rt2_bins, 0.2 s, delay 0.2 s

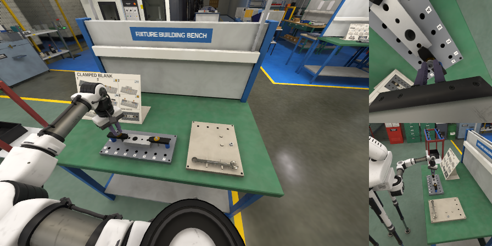R 612 401 86, 0 -1 -100, -91 42 0, 16. Base. Head 8 44. Camera 251 11 546, 71 10 -70, 14 -99 0

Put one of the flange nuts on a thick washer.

0 128 128 128 128 128 70 255 128 128 128 128 128
